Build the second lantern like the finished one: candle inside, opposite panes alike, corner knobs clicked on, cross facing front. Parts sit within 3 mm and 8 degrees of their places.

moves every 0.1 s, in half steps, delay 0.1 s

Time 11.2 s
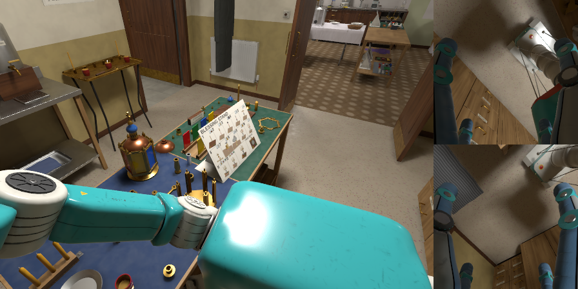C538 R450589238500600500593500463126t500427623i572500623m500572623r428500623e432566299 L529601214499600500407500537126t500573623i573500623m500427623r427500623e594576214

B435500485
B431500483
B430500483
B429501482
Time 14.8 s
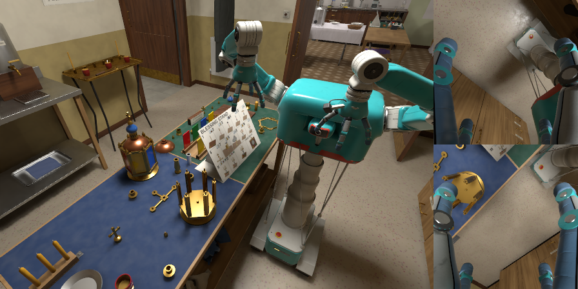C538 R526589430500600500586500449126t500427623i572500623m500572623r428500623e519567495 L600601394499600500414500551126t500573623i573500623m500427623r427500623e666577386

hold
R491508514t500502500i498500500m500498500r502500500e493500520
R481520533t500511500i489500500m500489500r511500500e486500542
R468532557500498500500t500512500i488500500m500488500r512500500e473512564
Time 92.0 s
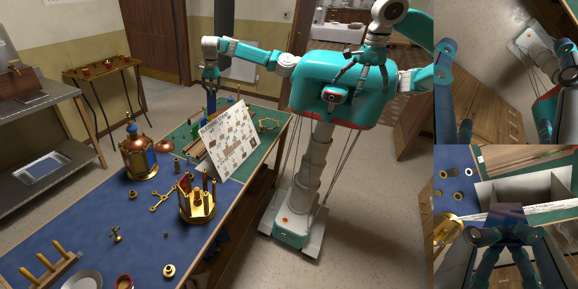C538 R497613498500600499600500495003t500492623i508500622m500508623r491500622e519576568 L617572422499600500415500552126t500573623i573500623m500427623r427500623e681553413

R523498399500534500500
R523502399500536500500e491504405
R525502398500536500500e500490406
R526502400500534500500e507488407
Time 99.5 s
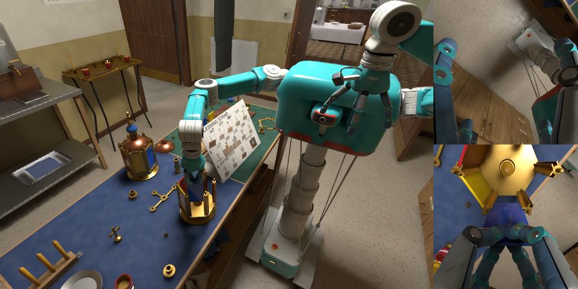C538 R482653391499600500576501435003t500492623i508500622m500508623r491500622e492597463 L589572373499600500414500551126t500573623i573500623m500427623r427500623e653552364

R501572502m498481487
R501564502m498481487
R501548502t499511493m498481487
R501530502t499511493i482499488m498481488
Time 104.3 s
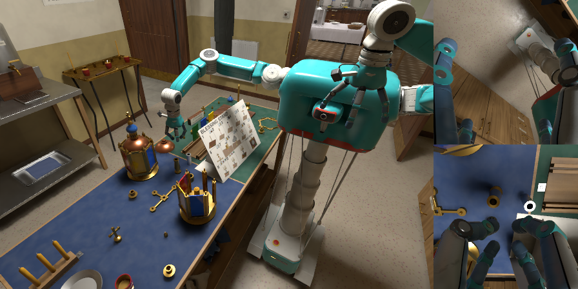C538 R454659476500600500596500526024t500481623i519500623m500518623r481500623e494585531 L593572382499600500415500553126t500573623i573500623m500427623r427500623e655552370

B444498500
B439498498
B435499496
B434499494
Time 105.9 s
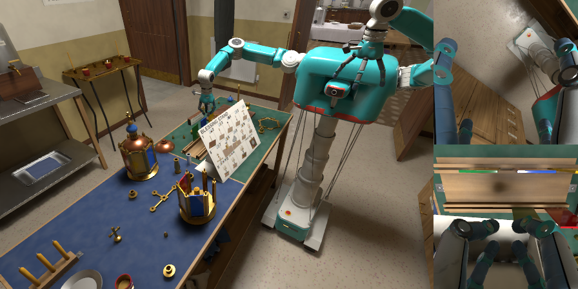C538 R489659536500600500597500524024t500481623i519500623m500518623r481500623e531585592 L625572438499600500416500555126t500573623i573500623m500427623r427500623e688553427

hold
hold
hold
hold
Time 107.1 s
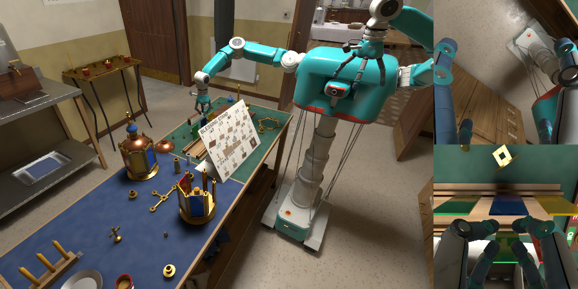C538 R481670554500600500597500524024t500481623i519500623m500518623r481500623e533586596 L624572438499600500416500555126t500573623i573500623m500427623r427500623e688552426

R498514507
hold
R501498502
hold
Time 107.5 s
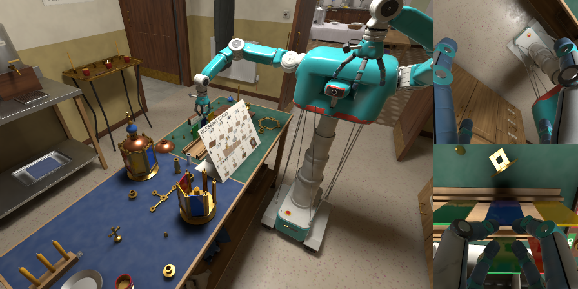C538 R481672555500600500597500525024t500481623i519500623m500518623r481500623e532587595 L625572438499600500416500555126t500573623i573500623m500427623r427500623e688552426

hold
hold
hold
R500498500
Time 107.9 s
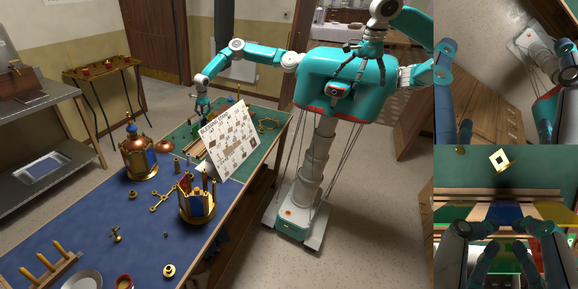C538 R481672555500600500597500525024t500481623i519500623m500518623r481500623e532587595 L625572438499600500416500555126t500573623i573500623m500427623r427500623e688552426

hold
hold
hold
R502514499498502501500
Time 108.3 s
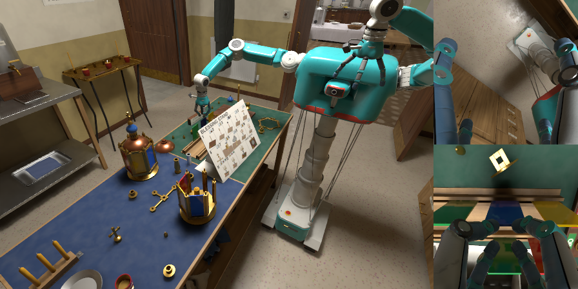C538 R481673554500600500597500525024t500481623i519500623m500518623r481500623e532587595 L625572438499600500416500555126t500573623i573500623m500427623r427500623e688552426

R501532497
R502536499497500499500
R500530500
R500524500
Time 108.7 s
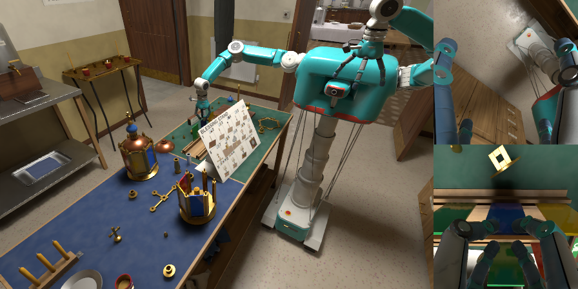C538 R481679554500600499597500524024t500481623i519500623m500518623r481500623e531590594 L624572438499600500416500555126t500573623i573500623m500427623r427500623e688552426

R501518502
R501508502
hold
hold
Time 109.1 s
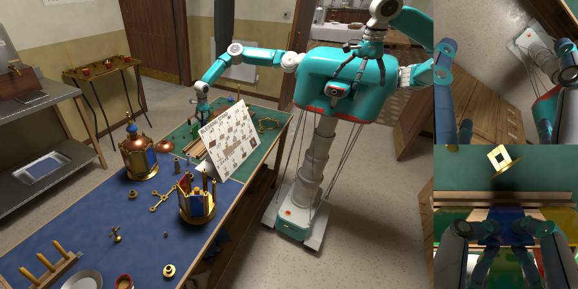C538 R481683554500600499597500524024t500481623i519500623m500518623r481500623e531593593 L624572438499600500416500555126t500573623i573500623m500427623r427500623e688552426

hold
Rt500504500i495500500m500496500r505500500
hold
R501496502t500504500i494500500m500496500r505500500
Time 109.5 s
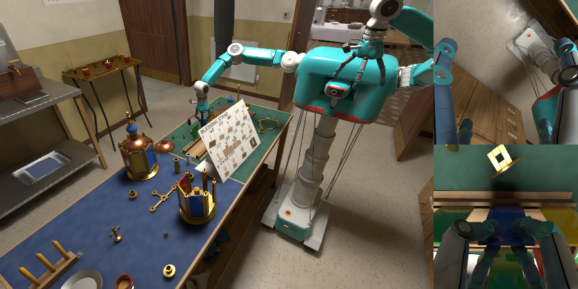C538 R481683554500600499597500524020t500484623i516500624m500516623r484500623e531593593 L625572438499600500416500555126t500573623i573500623m500427623r427500623e688552426

Rt500504500i494500499m500496500r506500499
Rt500504500i494500499m500496500r506500499
Rt500504500i494500500m500495500r505500500
Rt500504500i495500500m500495500r505500500
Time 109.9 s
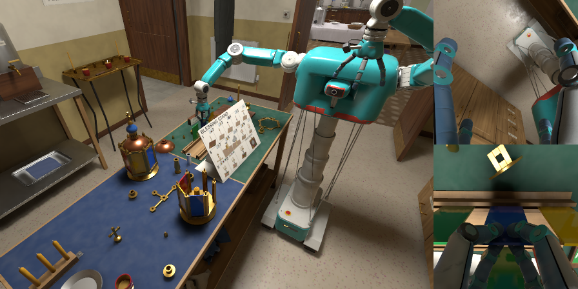C538 R481682554500600499597500524011t500488623i511500623m500512623r489500623e531593593 L625572438499600500416500555126t500573623i573500623m500427623r427500623e688552426

Rt500504500i501500500m500495500r499500500
Rt500501500i497500499m500498499r502500499
Rt500505497i489500494m500491495r510500495
Rt500510494i482500490m500484490r518500490
Rt500513492i479500486m500480487r521500487
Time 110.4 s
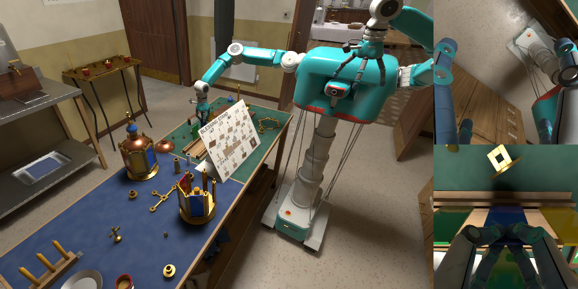C538 R481682554500600499597500524006t500491623i509500623m500510623r491500623e531593593 L624572438499600500416500555126t500573623i573500623m500427623r427500623e688552426

R501488502m500481488r519500488
R501474502t500511493i480500487
R502460499i481500488m500482489
R503450501
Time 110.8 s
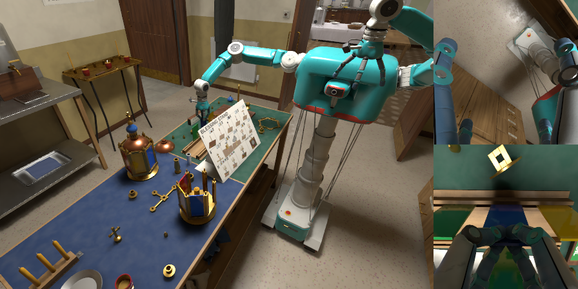C538 R481678554500600499597500524004t500491622i508500623m500509622r492500623e532590594 L624572438499600500416500555126t500573623i573500623m500427623r427500623e688552426

R501438502
R501418502
R501404497500502500500
R505394490500504500500
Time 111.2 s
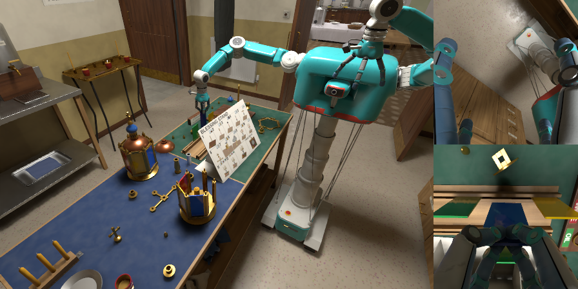C538 R481662554500600499597500523004t500491622i508500623m500509622r492500623e534582597 L624572438499600500416500555126t500573623i573500623m500427623r427500623e688552426

R507394480500508500500
R510396470500512500500
R513402456500516500500
R517408444500520500500
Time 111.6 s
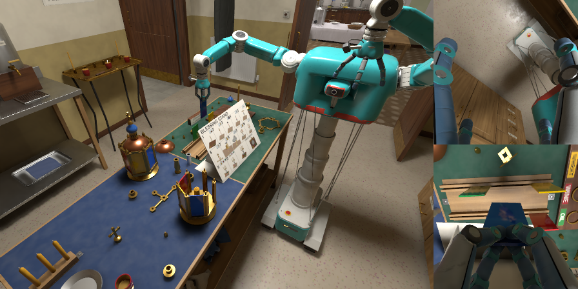C538 R483642549500600499599501517004t500491622i508500623m500509622r492500623e536577598 L625572438499600500416500555126t500573623i573500623m500427623r427500623e688552426

R519418433500524500500
R522430423500526500500
R523440416501530497500
R525448409499532498500
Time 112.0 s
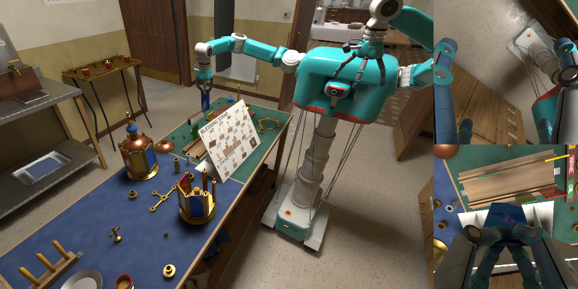C538 R488624531500600499600500495004t500491622i508500623m500509622r492500623e531579589 L625572438499600500416500555126t500573623i573500623m500427623r427500623e688552426

R526454406500532500500e478506431
R528456406500534500500
R528456406500534500500
R528458406500534500500
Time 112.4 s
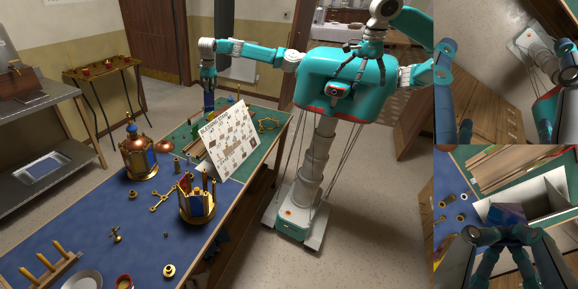C538 R494615510500600499596500471004t500491622i508500623m500509622r492500623e527580572 L625572438499600500416500555126t500573623i573500623m500427623r427500623e688552426

R527462404500534500500e496488412
R529466403500534500500e504474411
R529476403501534502500e510474410
R528494401501536502500e515490411
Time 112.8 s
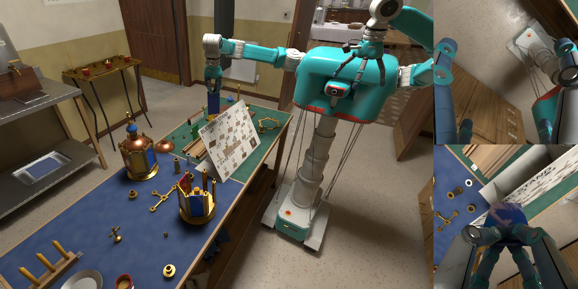C538 R500609489500600500585500447004t500491622i508500623m500509622r492500623e528576553 L625572438499600500416500555126t500573623i573500623m500427623r427500623e688552426

R525522413500532500500
R519554437500522500500
R512562463498512501500
R505550485498506501500
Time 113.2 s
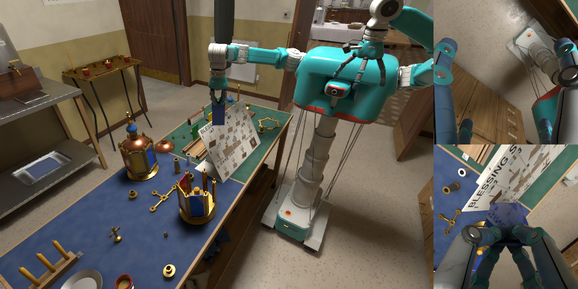C538 R504618474500600501574501433004t500491622i508500623m500509622r492500623e530580540 L624572437499600500416500555126t500573623i573500623m500427623r427500623e688552426

R504528499
R503510501
R501500502
hold
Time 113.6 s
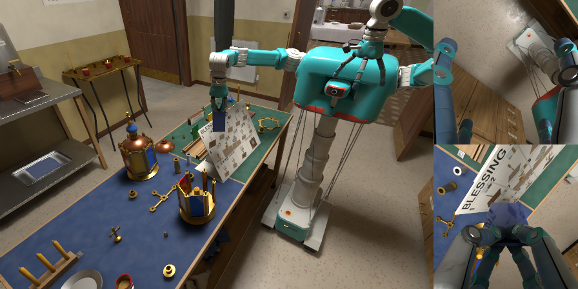C538 R505622473500600500574500432004t500491622i508500623m500509622r492500623e529582540 L625572438499600500416500555126t500573623i573500623m500427623r427500623e688552426

hold
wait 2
R501494504
hold
hold
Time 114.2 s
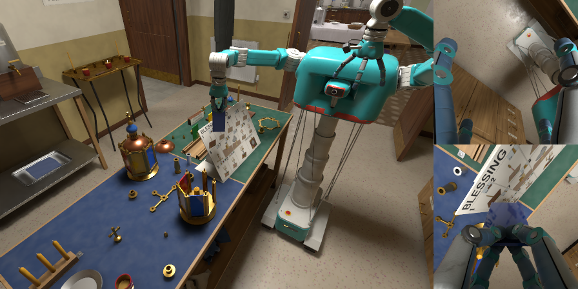C538 R505622474500600500574500433004t500491622i508500623m500509622r492500623e529582541 L624572438499600500416500555126t500573623i573500623m500427623r427500623e688552426

hold
B503500500
B513500502
B527500503
B539500506
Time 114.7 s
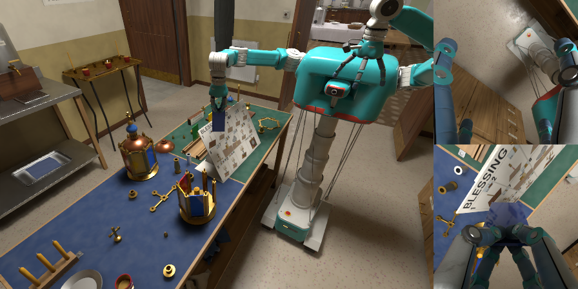C538 R503621471500600500574500433004t500491622i508500623m500509622r492500623e526582536 L623572436499600499416500555126t500573623i573500623m500427623r427500623e685552421

B549501509
B556501511
B560501508
B559502506
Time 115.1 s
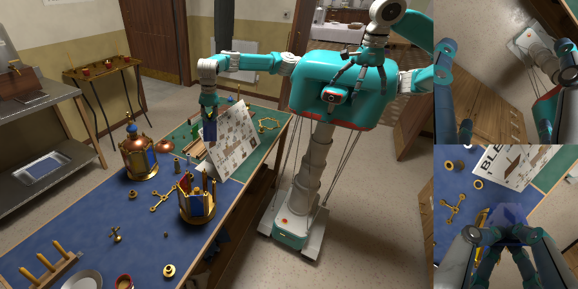C538 R491622448500600500575500434004t500491622i508500623m500509622r492500623e513582513 L612572415499600500415500553126t500573623i573500623m500427623r427500623e674552402

Rm501482488 B554502506
B546502502
R505494507 B535502498
B521503496
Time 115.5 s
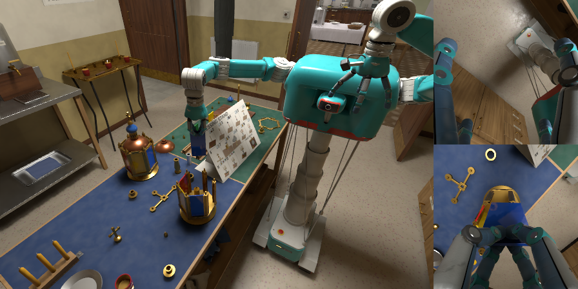C538 R482622425500600501577500436004t500491622i508500623m500509622r492500623e502581493 L603573395499600500414499551126t500573623i573500623m500427623r427500623e667552386

hold
hold
hold
hold
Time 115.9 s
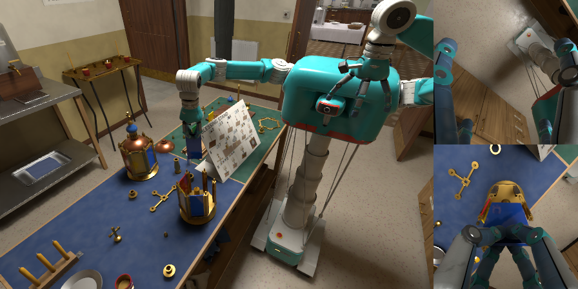C538 R480622424500600500577500436004t500491622i508500623m500509622r492500623e501582492 L601572393499600499414500551126t500573623i573500623m500427623r427500623e665552384

hold
hold
hold
hold
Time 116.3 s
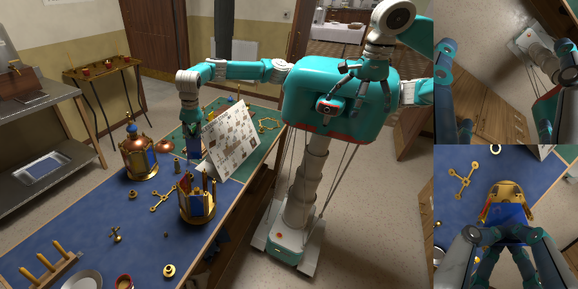C538 R479622424500600500576500436004t500491622i508500623m500509622r492500623e501582492 L601572393499600500414500551126t500573623i573500623m500427623r427500623e665552384

hold
hold
R500512500 B500500500
R499530498498498501500
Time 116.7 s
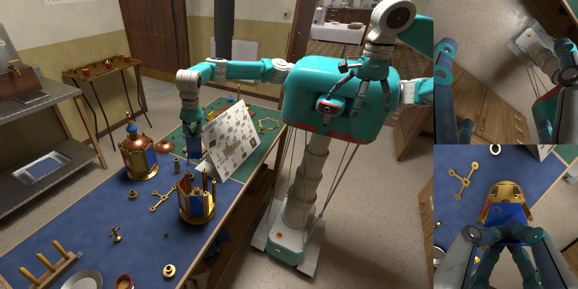C538 R479622424500600500576500436004t500491622i508500623m500509622r492500623e501582492 L601572393499600500414500551126t500573623i573500623m500427623r427500623e665552384

R499550496
R499560496
R499554498m501482488
R500536500m501482488
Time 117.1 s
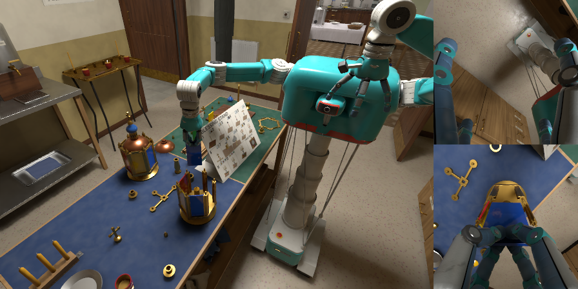C538 R479634423500600500577500436004t500491622i508500623m500509622r492500623e501588492 L601572393499600500414500551126t500573623i573500623m500427623r427500623e665552384

R503514501m501482488
R503502503m501482488
Rm501482488
Rm501482488
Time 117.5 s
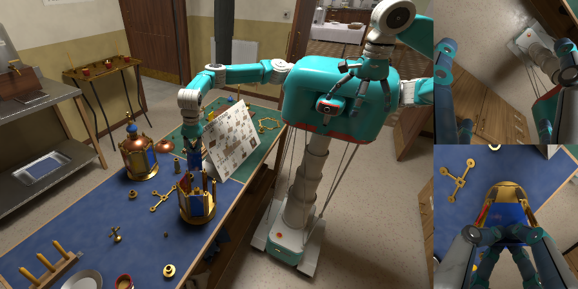C538 R479638423500600500577500436004t500491622i508500623m500509622r492500623e500589493 L601572393499600500414500551126t500573623i573500623m500427623r427500623e665552384

R501496502m501482488
R501500502m501482488
R501506504m501482488
R501508504m501482488
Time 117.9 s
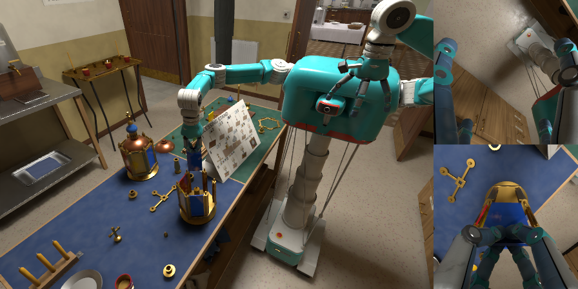C538 R479639423500600500577500436004t500491622i508500623m500509622r492500623e500589493 L601572393499600500414500551126t500573623i573500623m500427623r427500623e665552384

R501504502m502482488
R503502501m502482488
R503504501m502482488r518500489
R501506502m502482488
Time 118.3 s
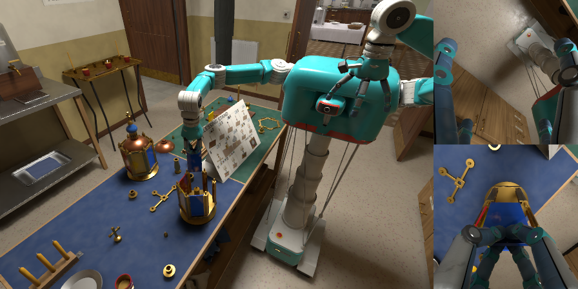C538 R479640423500600500577500436004t500492622i508500623m500509622r492500623e500590493 L601572393499600500414500551126t500573623i573500623m500427623r427500623e665552384

R499508503m502482488
R499510503m502482488
Rm502482488
Rm502482488
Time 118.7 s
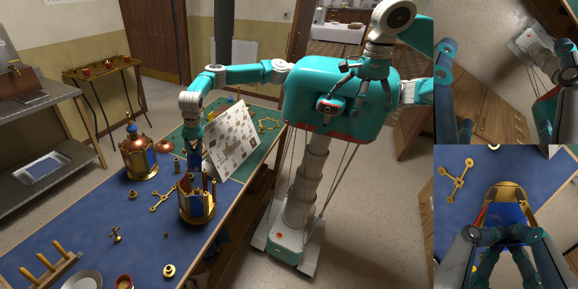C538 R480640423499600499577500436004t500492622i508500623m500509622r492500622e500590493 L601572393499600500414499551126t500573623i573500623m500427623r427500623e665552384

Rm502482488
R497506503m502482488
R497502503m502482488
R497496503m502482488
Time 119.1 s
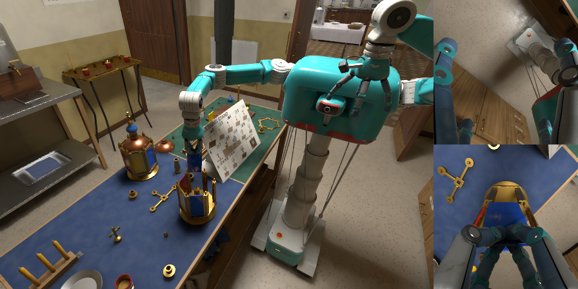C538 R480640423499600499577500436004t500492622i508500623m500509622r492500622e500590493 L601572393499600500414499551126t500573623i573500623m500427623r427500623e665552384

R499496503m502482488
R501496502m502482488
Rm502482488
Rm502482488
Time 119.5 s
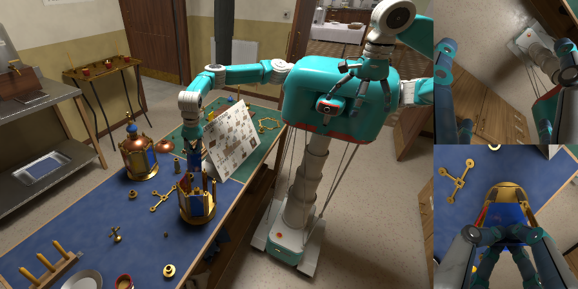C538 R479640423500600500577500436004t500492622i508500623m500509622r492500623e500590493 L601572393499600500414500551126t500573623i573500623m500427623r427500623e665552384

R501496502m502482488
R501490502m502482488
R501484502m502482488
Rm502482488
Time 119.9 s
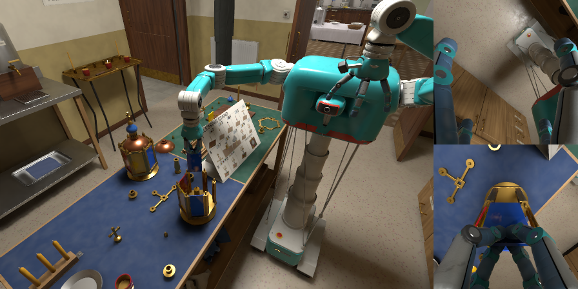C538 R479639423500600500577500436004t500492622i508500623m500509622r492500623e500589493 L601572393499600500414500551126t500573623i573500623m500427623r427500623e665552384

Rm502482488
Rm502482488
Rm502482488
Rt501511493m502482488
R503500501500498500500t501511493m502482488
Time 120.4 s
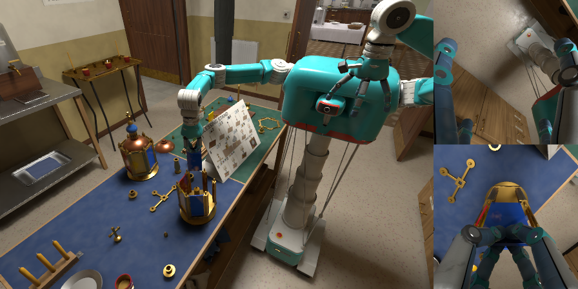C538 R479639423500600500577500436004t500492622i508500623m500509622r492500623e500589493 L601572393499600500414500551126t500573623i573500623m500427623r427500623e665552384

R504502500t501511493m502482488
R503504501m502482488
R501504502t501511493m502482488
R501504504t501511493m502482488
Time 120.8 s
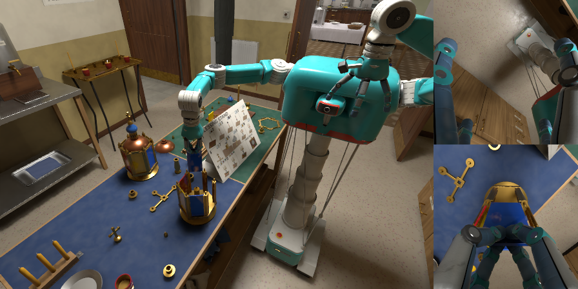C538 R479640423500600500578500437004t500492622i508500623m500509622r492500623e500590493 L601572393499600500414500551126t500573623i573500623m500427623r427500623e665552384

R503504503t501511493m502482488
R501504502t501511493m502482488
R501504502t501511493m502482488
Rt501511493m502482488
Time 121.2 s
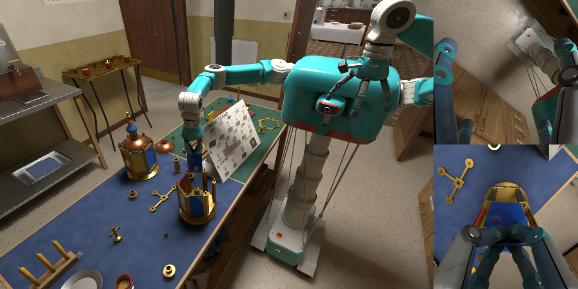C538 R479642423500600500578500437004t500492622i508500623m500509622r492500623e500590493 L601572393499600500414500551126t500573623i573500623m500427623r427500623e665552384

Rt501511493m502482488
Rt501511493m502482488
Rt501511493m502482488
R501500502t501511493m502482488
R501512502499500498500t501511493m502482488
R499528503499500496500t501511493m502482488
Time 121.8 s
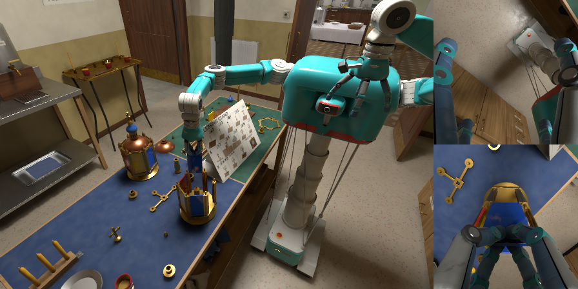C538 R479642423500600500577500437004t500492622i508500623m500509622r492500623e500591493 L601572393499600500414500551126t500573623i573500623m500427623r427500623e665552384

R499546503t501511493m503482488
R501562502t501511493m503482488
R503572501t501511493m503482488
R502574499t501511493m503482488
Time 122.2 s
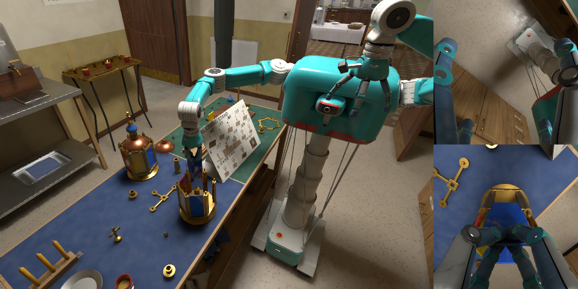C538 R479654423502600499577498437004t500492622i508500623m500509622r492500623e500597493 L601572393499600500414500551126t500573623i573500623m500427623r427500623e665552384

R500564500t501511493m503482488
R501552502t501511493m503482488
R503534501t501511493m503482488
R502520499t501511493m503482488
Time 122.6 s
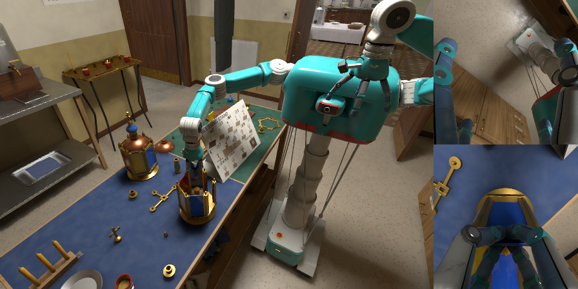C538 R479668423502600499577498437004t500491622i508500623m500509622r492500623e501603492 L601572393499600500414500551126t500573623i573500623m500427623r427500623e665552384

R500514500t501511493m503482488
R502512499t501511493m503482488
Rt501511493m503482488
Rt501511493m503482488
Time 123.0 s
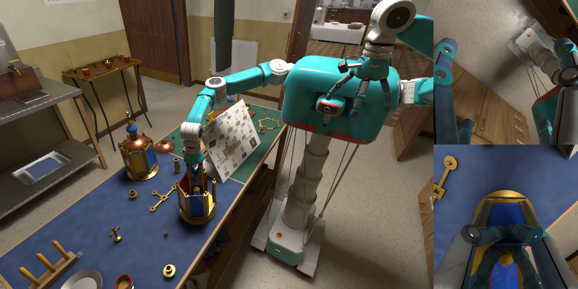C538 R479671423501600499577498437004t500491622i508500623m500509622r492500622e502605491 L601572393499600500414500551126t500573623i573500623m500427623r427500623e665552384

Rt501511493m503482488
Rt501511493m503482488
R502500499t501508495i485500491m502486491r513500492
R502498499t500503499i495500498m501495498r505500498
Rt500499500i501500500m500501500r499500500
Rt500498500i502500500m500502500r498500500
Rt500497499i503500499m500503499r497500499
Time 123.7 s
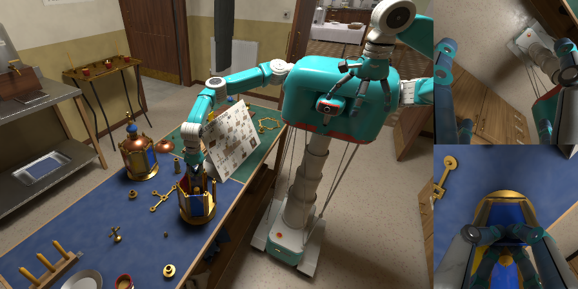C538 R479671423501600499577498437007t500490622i510500623m500510623r490500623e502605491 L601572393499600500414500551126t500573623i573500623m500427623r427500623e665552384

Rt500496500i504500500m500504500r496500500
R501496502t500492500i509500499m500508500r491500500
R501482502t500491501i510500500m500507501r493500501
R501466502t500495501i506500500
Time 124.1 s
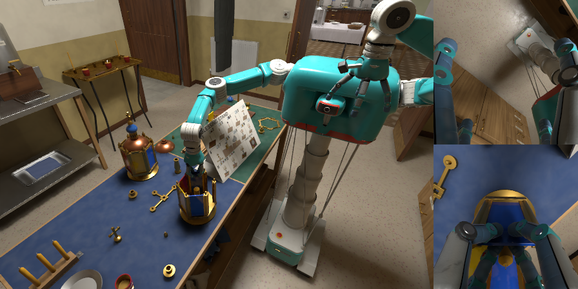C538 R479671423502600499577498437016t500485622i514500623m500514622r486500623e502605491 L601572393499600500414500551126t500573623i573500623m500427623r427500623e665552384

R501448502t500499501i502500501
R497436508500498500500
R477442530500488500500t500501500
R453460557500476500500i499500500
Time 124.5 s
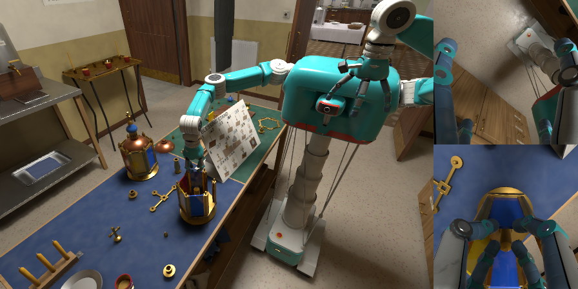C538 R478660424501600499579498438025t500481623i519500623m500519623r482500623e500598494 L601572393499600500414500551126t500573623i573500623m500427623r427500623e665552384

R439482575500470500500
R435494581500466500500
R443498586500464500500
R456502587501464502500
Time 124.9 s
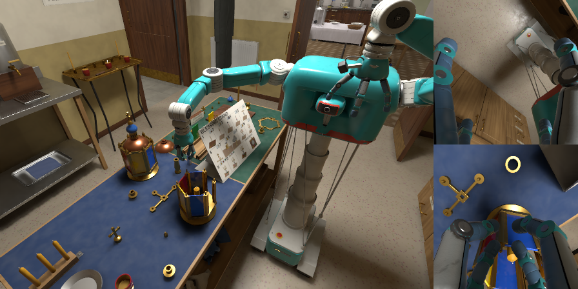C538 R465657439501600499591498458025t500481623i519500623m500519623r482500623e497596506 L601572393499600500414500551126t500573623i573500623m500427623r427500623e665552384

R471502592501464502500
R483502594500464500500
R494500595500464500500
R503500597500462500500
